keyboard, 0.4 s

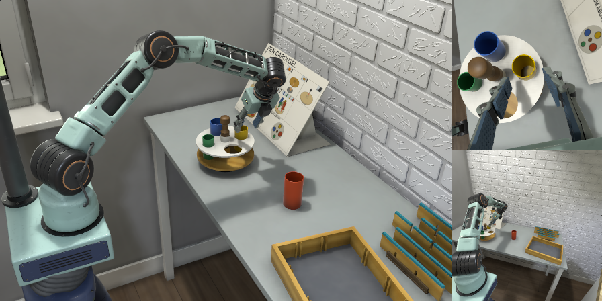R 70 802 1442, -22 85 47, 90 0 43, 58. Base. Camera 958, 0 53 85, 100 0 0

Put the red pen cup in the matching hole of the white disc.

> d30 r4 s68 e26 z9
